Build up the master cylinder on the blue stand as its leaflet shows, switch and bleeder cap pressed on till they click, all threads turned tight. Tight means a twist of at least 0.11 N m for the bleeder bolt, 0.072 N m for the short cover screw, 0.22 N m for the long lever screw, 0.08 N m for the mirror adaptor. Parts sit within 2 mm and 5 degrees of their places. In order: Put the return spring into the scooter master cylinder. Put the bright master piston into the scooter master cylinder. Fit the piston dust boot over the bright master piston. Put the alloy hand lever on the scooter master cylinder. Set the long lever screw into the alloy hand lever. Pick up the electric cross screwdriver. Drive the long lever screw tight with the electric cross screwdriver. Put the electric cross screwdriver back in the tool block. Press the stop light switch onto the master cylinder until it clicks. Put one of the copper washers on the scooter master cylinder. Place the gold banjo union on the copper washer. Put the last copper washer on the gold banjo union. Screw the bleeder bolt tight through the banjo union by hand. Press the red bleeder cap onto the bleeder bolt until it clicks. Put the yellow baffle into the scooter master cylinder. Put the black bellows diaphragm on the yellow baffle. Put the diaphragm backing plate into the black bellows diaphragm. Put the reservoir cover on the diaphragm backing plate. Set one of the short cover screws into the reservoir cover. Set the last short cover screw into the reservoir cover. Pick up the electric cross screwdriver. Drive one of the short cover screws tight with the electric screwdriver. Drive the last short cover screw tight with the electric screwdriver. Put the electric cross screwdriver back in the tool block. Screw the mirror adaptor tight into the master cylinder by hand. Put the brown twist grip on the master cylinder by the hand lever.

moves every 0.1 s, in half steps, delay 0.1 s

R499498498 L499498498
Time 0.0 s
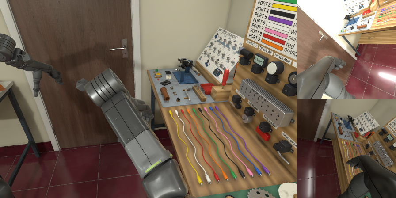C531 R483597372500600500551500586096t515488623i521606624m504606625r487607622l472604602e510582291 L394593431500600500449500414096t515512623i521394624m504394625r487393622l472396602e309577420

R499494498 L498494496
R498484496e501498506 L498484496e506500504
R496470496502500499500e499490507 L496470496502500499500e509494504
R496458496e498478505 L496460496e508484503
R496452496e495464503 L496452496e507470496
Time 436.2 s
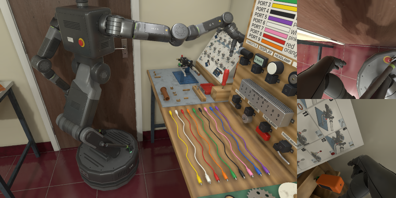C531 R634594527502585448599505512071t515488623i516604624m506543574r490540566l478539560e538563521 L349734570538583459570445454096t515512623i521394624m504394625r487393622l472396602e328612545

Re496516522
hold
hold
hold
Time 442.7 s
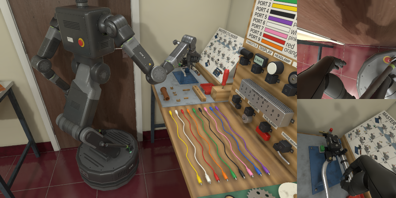C531 R571625570499600500556501583003t516534624i517558625m506545563r490543556l478542551e513609502 L349734570538583459570445454096t515512623i521394624m504394625r487393622l472396602e328612545

R525468595502482499500
R528480582502486499500
R526490561502490499500
R521496541500494500500t504517494
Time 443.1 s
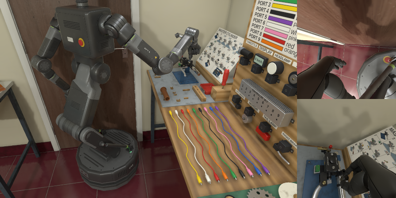C531 R576619588499600499546501589003t516534624i517558625m506545563r490543556l478542551e520603516 L349734570538583459570445455096t515512623i521394624m504394625r487393622l472396602e328612544

R513500521
R507498510
hold
hold
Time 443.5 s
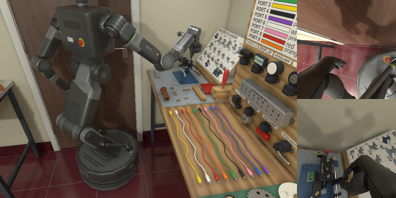C531 R578619591499600499545501589003t518534624i517558625m506545563r490543556l478542551e521601519 L349734570538583459570445454096t515512623i521394624m504394625r487393622l472396602e328612544

R499500503
hold
hold
R500502504
hold
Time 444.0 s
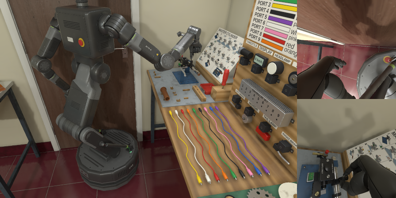C531 R578619591499600500545501589003t518534624i517558625m506545563r490543556l478542551e521602519 L349734570538583459570445455096t515512623i521394624m504394625r487393622l472396602e328612544

hold
Rt501517494
hold
hold
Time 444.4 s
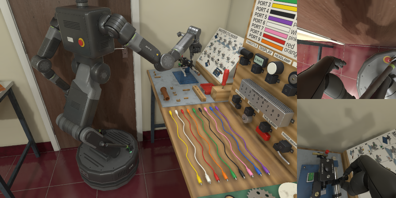C531 R578620591499600500545501589003t517534624i517558625m506545563r490543556l478542551e521602519 L349734570538583459570445455096t515512623i521394624m504394625r487393622l472396602e328612544

R501500502499498498500
R503504501
R503508501499500498500
R501508502
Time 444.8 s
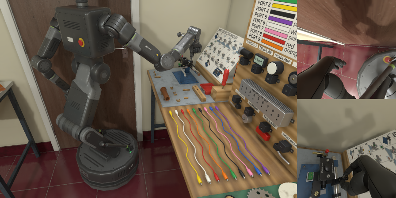C531 R579620591500600499544501590003t517534624i517558625m506545563r490543556l478542551e520602519 L349734570538583459570445454096t515512623i521394624m504394625r487393622l472396602e328612544

R499504503
hold
R499500503
hold
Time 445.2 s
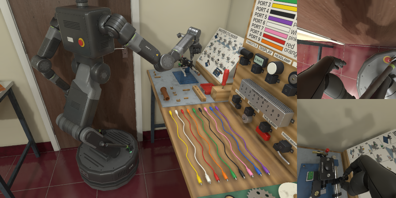C531 R579621591500600499545500589003t517534624i517558625m506545563r490543556l478542551e520602518 L349734570538583459570445454096t515512623i521394624m504394625r487393622l472396602e328612544

hold
R501504502
R499506503
R499506503
hold
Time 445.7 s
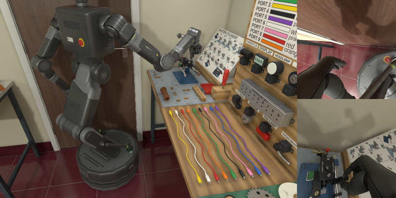C531 R579622591500600499545500589003t517534624i517558625m506545563r490543556l478542551e520602518 L349734570538583459570445454096t515512623i521394624m504394625r487393622l472396602e328612544

hold
hold
R499498503
hold
hold
Rt501508497i501491497
Rt500501500i500500501
Rt500499500i500501500
Rt500498500i500501500
Rt500498500i500501499
Ri500501499
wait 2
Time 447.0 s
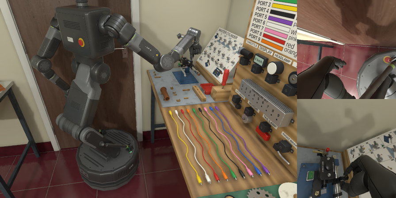C531 R579622591500600499545500589007t517531624i517562625m506545563r490543556l478542551e520602518 L349734570538583459570445454096t515512623i521394624m504394625r487393622l472396602e328612544

Ri500501500m500499503r500499502l500499501
Rt499499500i499501500m500499506r500496503l500500503
Rr500499505l500499504
Rr500499503
Ri499500500m500500502r500501505l501498504
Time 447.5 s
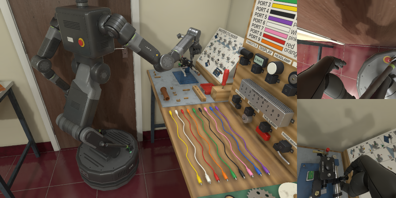C531 R579622591500600499545500589008t516531624i516563625m506544568r490541560l478541555e520602518 L349734570538583459570445454096t515512623i521394624m504394625r487393622l472396602e328612544

R497500504t499500500m500500502
R488498508m500500502r500501503l501499503
R479496511m500500502r500500502
R479496502m500500502l500500502
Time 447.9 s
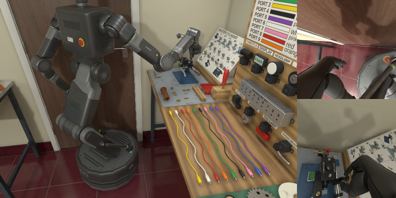C531 R577622592500600499545500589008t515531624i515563625m507543571r490541564l479539559e519603518 L349734570538583459570445454096t515512623i521394624m504394625r487393622l472396602e328612544

R487498488m500500502l500500501
R513498478m500500502r500499501
R535500480m500500502
R545500500
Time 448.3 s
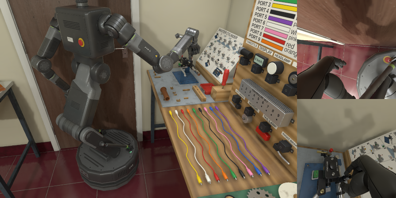C531 R578621589500600500544500590010t515531624i515568626m507543573r490540566l478539560e520603516 L348734570538583459570445455096t515512623i521394624m504394625r487393622l472396602e328612544

R533500521i500494499
R498498537
R467500532i500499500e487516515
R458498505
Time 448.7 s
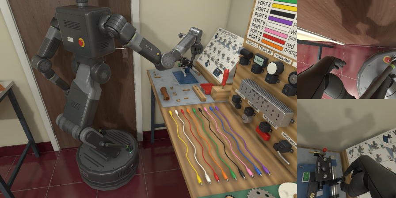C531 R580622593500600499545501589010t511528624i515562625m507543574r490540566l478539560e520602520 L349734570538583459570446454096t515512623i521394624m504394625r487393622l472396602e328612544

R466500481t505503500i500501500
R504498467
R531500473t501501500
R544500498
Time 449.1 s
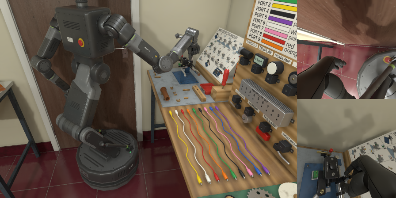C531 R577621589501600500544500590010t515531624i515568626m507543574r490540566l478539560e519603517 L348734570538583459570445455096t515512623i521394624m504394625r487393622l472396602e328612544

R533502521i500494499
R498500537
R469498531i500499500
R458498505
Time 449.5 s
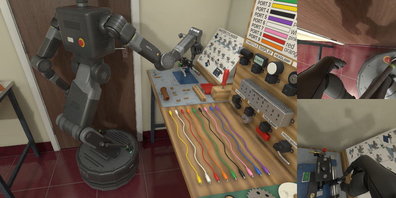C531 R581622592500600499545501589009t513529625i516563625m507543574r490540566l478539560e521601520 L349734570538583459570446454096t515512623i521394624m504394625r487393622l472396602e328612544

R467500483
R502500468
R532500475
R546500497
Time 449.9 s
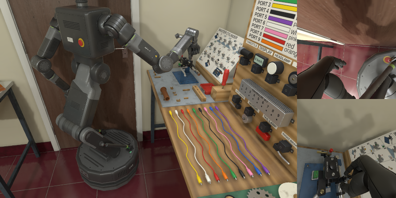C531 R577621590501600500544500590010t515530624i516568626m507543574r490540566l478539560e519603517 L348734570538583459570445455096t515512623i521394624m504394625r487393622l472396602e328612544

R535502521
R497500535i500497499
R467498532i500499500
R456498506
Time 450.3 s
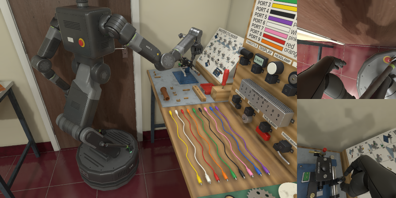C531 R580622593500600499545501589010t511528625i515563625m507543574r490540566l478539560e520602520 L349734570538583459570446454096t515512623i521394624m504394625r487393622l472396602e328612544

R467498483i500501500
R504500467
R533500472
R544502498i499498500
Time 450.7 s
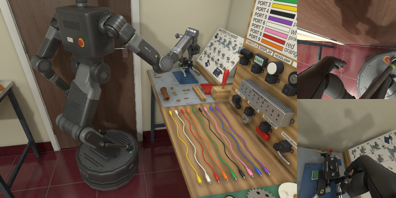C531 R578622589501600500544500590010t515530624i516568626m507543574r490540566l478539560e520603516 L348734570538583459570445455096t515512623i521394624m504394625r487393622l472396602e328612544

R533502521i500494499
R496500538
R467498532i500499500
R458498505t501500500
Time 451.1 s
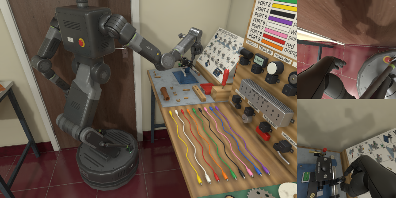C531 R580622593500600499545501589011t511527625i516563625m507543574r490540566l478539560e520602520 L349734570538583459570446454096t515512623i521394624m504394625r487393622l472396602e328612544

R468498480
R504498467t503503500
R532500475t501501500
R544502498
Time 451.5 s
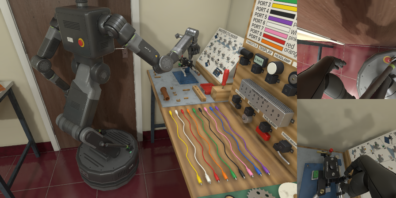C531 R577622589501600500544500590010t516530625i515568627m507543574r490540566l478539560e520603516 L348734570538583459570445455096t515512623i521394624m504394625r487393622l472396602e328612544

R533502521t499500500i500495499
R498500537i500497499
R468498530i500499500
R458498505
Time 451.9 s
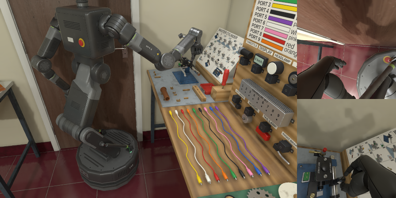C531 R581622592500600499545501589009t512529625i515563625m507543574r490540566l478539560e521601520 L349734570538583459570446454096t515512623i521394624m504394625r487393622l472396602e328612544

R466500481t505503499i500501500
R502500468
R533500472t501501500
R546500497
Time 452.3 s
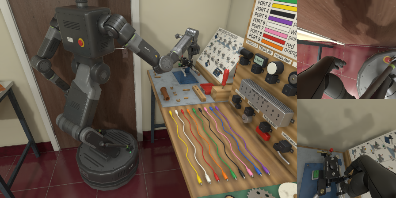C531 R578622589501600500544500590010t515531624i515569626m507543574r490540566l478539560e520603516 L348734570538583459570445455096t515512623i521394624m504394625r487393622l472396602e328612544

R531500522i500494499
R496500538
R467500532i500499500e487514518
R458498505
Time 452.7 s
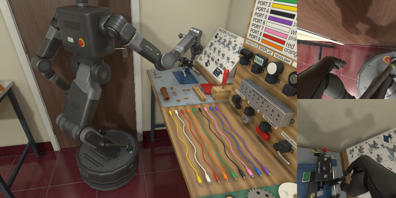C531 R580622593500600499545501589011t511528625i515563625m507543574r490540566l478539560e520602520 L349734570538583459570446454096t515512623i521394624m504394625r487393622l472396602e328612544

R469498482
R504498469
R533500472
R543502496
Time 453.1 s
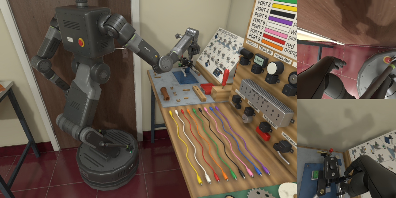C531 R578622589501600500544500590010t515530625i516568626m507543574r490540566l478539560e519603517 L348734570538583459570445455096t515512623i521394624m504394625r487393622l472396602e328612544

R533502521
R496500538i500497499
R470498533i500499500
R466498521
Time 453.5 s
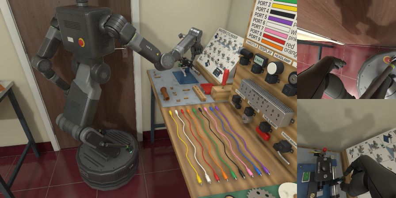C531 R580622593501600499545501589011t511528625i516563625m507543574r490540566l478539560e520602520 L349734570538583459570446454096t515512623i521394624m504394625r487393622l472396602e328612545

hold
Rt504505499
R500500504t502504499
Rt501503499
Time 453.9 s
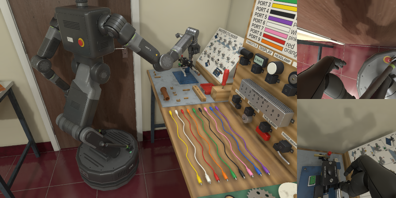C531 R577622594500600499545500589008t516530625i516563626m507543574r490540566l478539560e519603521 L349734570538583459570445455096t515512623i521394624m504394625r487393622l472396602e328612544

R496500493
R488498477
R496498466t499500500
R519500466t499499501
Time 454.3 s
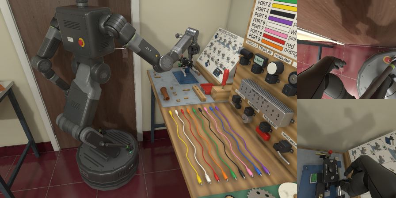C531 R576622591501600500545500589007t516532624i516564626m507543574r490540566l478539560e519604517 L349734570538583459570445454096t515512623i521394624m504394625r487393622l472396602e328612544

R538500486
R541502511t499499500
R516502532i500494498
R481500538i499499499
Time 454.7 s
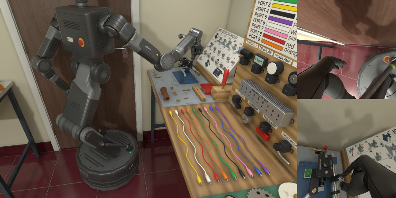C531 R582622591500600499545500589008t515531624i516563625m507543574r490540566l478539560e521601520 L349734570538583459570445455096t515512623i521394624m504394625r487393622l472396602e328612544

R461498520
R458498492i500501501
R482500473t505504500
R520500468t502502500
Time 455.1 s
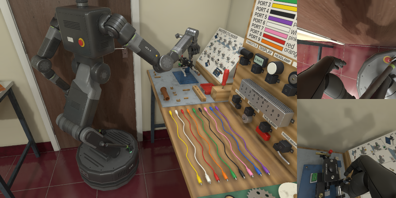C531 R575622591501600500545500589009t515530624i515564626m507543574r490540566l478539560e519604517 L349734570538583459570445454096t515512623i521394624m504394625r487393622l472396602e328612544

R542502486t500501500i500499499
R543500510
R515500530t499500500i500494498
R479498539i500499500
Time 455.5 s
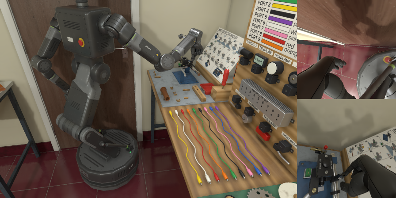C531 R582622591500600499545500589008t515531624i515563625m507543574r490540566l478539560e521601520 L349734570538583459570446454096t515512623i521394624m504394625r487393622l472396602e328612544

R461500520
R459500494
R484500472t505504499
R521500465
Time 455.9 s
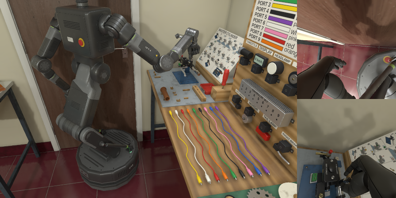C531 R575622591501600499545500589009t515530624i515564626m507543574r490540566l478539560e519604517 L349734570538583459570445454096t515512623i521394624m504394625r487393622l472396602e328612544

R539500485t501500500
R543500510
R514500533i500494499
R479500539i500498500
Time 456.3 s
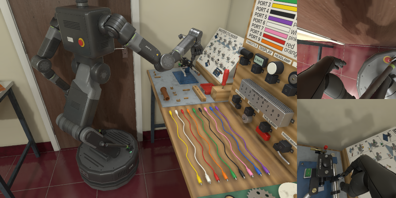C531 R582623591500600499545501589008t515530624i515563625m507543574r490540566l478539560e521601519 L349734570538583459570446454096t515512623i521394624m504394625r487393622l472396602e328612544

R461498520
R460498491i500501500
R484498472t504505499
R520500468t501502500
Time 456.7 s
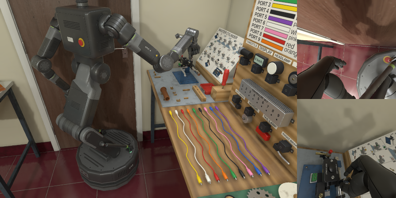C531 R575622591501600499545500589009t515530624i515564626m507543574r490540566l478539560e519604516 L349734570538583459570445454096t515512623i521394624m504394625r487393622l472396602e328612544

R540502487
R543502510t499500500i499495499
R515502530
R480498537
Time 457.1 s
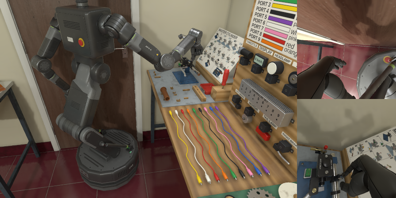C531 R582623591500600499545501589008t515531624i515563625m507543574r490540566l478539560e521601519 L349734570538583459570446454096t515512623i521394624m504394625r487393622l472396602e328612544

R461498520
R459498494t503501500i500501500
R484498472t505504500
R521500465
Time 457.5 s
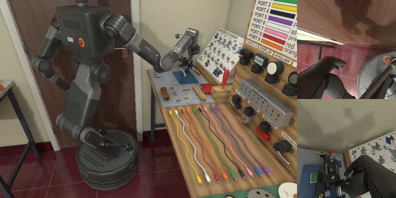C531 R575622591501600499545500589009t515530624i515564625m507543574r490540566l478539560e519604516 L349734570538583459570445454096t515512623i521394624m504394625r487393622l472396602e328612544

R539500485t500501500i500499500
R541502511
R514500533i500494499
R479500539t500499500i500498500
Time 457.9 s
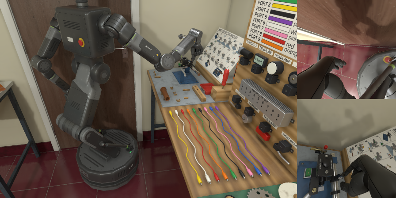C531 R582623591500600499545501589008t515531625i515563626m507543574r490540566l478539560e521601519 L349734570538583459570446454096t515512623i521394624m504394625r487393622l472396602e328612544

R461498520e484520504
R458498492i500501500
R484498472t505504499
R521500467t501502500
